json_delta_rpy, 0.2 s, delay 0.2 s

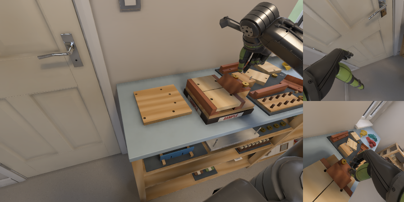R 369 -585 178, 1 -5 -100, 17 -98 5, 6, tips 16 38 122, 23 59 124, 6 59 123, -10 40 65, -21 39 59. L 479 327 268, 0 0 -100, -100 0 0, 96, tips 15 12 123, 21 -106 124, 4 -106 125, -13 -107 122, -28 -104 102. Base. Camera 95 -38 463, 65 -33 -69, -45 -89 0

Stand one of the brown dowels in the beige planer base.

{"right": {"position": {"x": -24.5, "y": -35.9, "z": -11.1}, "rotation": {"roll": -0.4, "pitch": -0.4, "yaw": -8.2}, "grip": 0.20}}
